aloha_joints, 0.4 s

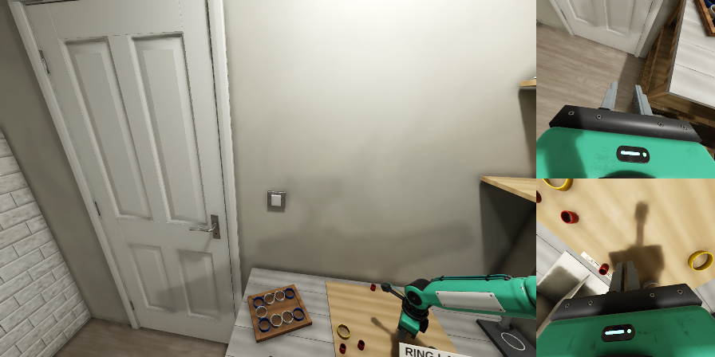R joints 65 91 -111 92 91 -41 -23, 344 -655 842, 4 3 -100, 40 -92 -1, 7. L joints 38 58 -92 125 -6 -52 75, 434 189 863, 63 -27 -73, -40 -91 -1, 30. Torso joints 773. Base. Camera 138 -40 1604, 85 -38 -35, -41 -91 0
[0.665, 1.010, -1.611, 2.180, -0.108, -0.902, 1.317, 0.27, 1.127, 1.586, -1.940, 1.612, 1.580, -0.712, -0.408, 0.06, 0.773, 0.000, 0.000, 0.000]

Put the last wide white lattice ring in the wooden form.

[0.665, 1.009, -1.611, 2.179, -0.107, -0.901, 1.317, 0.27, 1.064, 1.637, -1.964, 1.461, 1.760, -0.689, -0.641, 0.08, 0.773, 0.000, 0.000, 0.000]
